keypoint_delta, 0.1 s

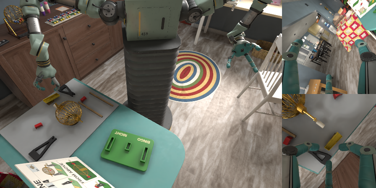R -506 675 649, -11 98 -15, -90 -3 44, 55, tips 0 -36 137, 31 18 137, -31 18 137. L 531 489 660, -12 7 -99, -90 41 14, 142, tips 0 82 147, 71 -41 147, -71 -41 147. Base. Camera 1591, 1 74 67, 100 -1 0

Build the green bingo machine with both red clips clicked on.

R480529511487492468488496488t500500500i500500500m500501500 L500500500 B500500500
